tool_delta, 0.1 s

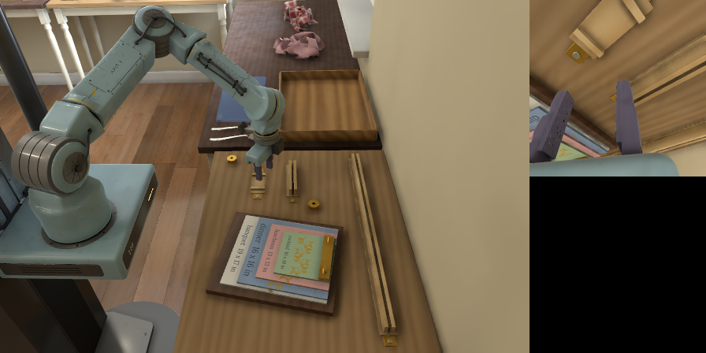R -18 737 901, 2 100 -1, 51 0 86, 45. Base. Camera 819, -2 65 76, 100 4 0

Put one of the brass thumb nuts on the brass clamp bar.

R549521508500501493500 B500500500
